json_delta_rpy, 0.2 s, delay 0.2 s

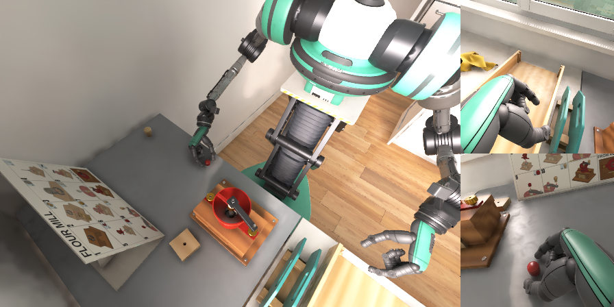R 374 -247 14, 23 71 -67, 95 -31 0, 24, tips 15 20 124, 15 74 126, 6 44 74, -10 40 66, -22 39 59. L 441 314 221, 40 -58 -70, -82 -57 0, 24, tips 15 -20 124, 15 -74 125, 6 -43 74, -10 -40 66, -22 -39 60. Base. Camera 733 87 775, -48 -30 -82, -59 81 5

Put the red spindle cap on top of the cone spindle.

{"right": {"grip": 0.15, "thumb": {"thumb_x": 0.1, "thumb_y": 1.5, "thumb_z": 0.0}, "index": {"index_x": 0.1, "index_y": -3.0, "index_z": 0.1}}}
